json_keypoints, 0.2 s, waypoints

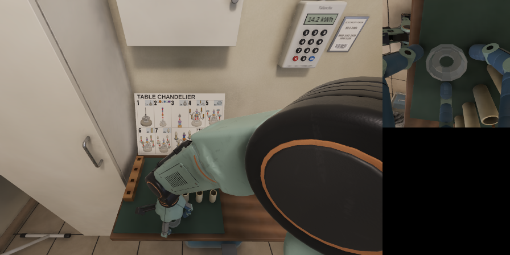R 278 274 25, 0 0 -100, 97 -26 0, 66, tips 0 -41 146, 35 21 146, -36 20 146. Base. Head 0 41. Camera 60 210 636, 75 0 -66, 0 -100 0
{"arm": {"points": [278.6, 274.1, 145.5, 236.8, 285.0, 25.5, 320.1, 262.8, 25.4], "thumb": [0.0, -41.0, 146.1], "index": [35.5, 20.7, 146.2], "middle": [-35.8, 20.5, 146.2]}, "base": [0.0, 0.0, 0.000], "head": [0.000, 0.716]}

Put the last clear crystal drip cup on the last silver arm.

{"arm": {"points": [278.5, 274.2, 146.4, 242.3, 283.6, 26.4, 314.5, 264.4, 26.4], "thumb": [0.0, -34.4, 146.1], "index": [29.3, 17.6, 146.3], "middle": [-29.7, 17.3, 146.2]}, "base": [-0.3, 0.5, 0.000], "head": [-0.005, 0.717]}
